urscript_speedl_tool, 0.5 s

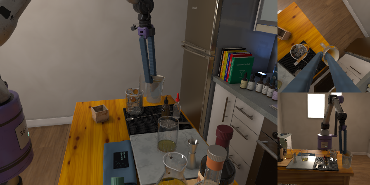R 72 424 1173, 12 99 10, 60 -15 79, 10. Camera 1530, 0 40 91, 100 0 0

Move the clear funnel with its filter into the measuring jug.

speedl(in_tool([-0.001, 0.000, -0.008, 0.00, 0.00, 0.00]), a=5)
rq_move(228)
